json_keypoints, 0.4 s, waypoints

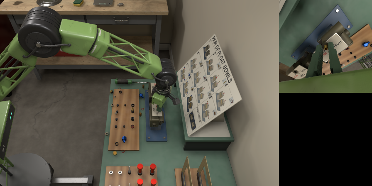R 972 -99 1013, 0 0 -100, -65 -76 0, 16. Base. Camera 740 -722 1866, 14 65 -75, 98 -20 1
{"arm": {"points": [972.6, -99.3, 1132.9, 983.9, -85.4, 1012.9, 960.6, -112.5, 1012.9]}, "base": [0.0, 0.0, 0.000]}

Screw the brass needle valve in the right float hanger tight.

{"arm": {"points": [972.6, -99.7, 1132.9, 977.5, -82.4, 1012.9, 966.9, -116.5, 1012.9]}, "base": [0.1, 0.0, 0.000]}
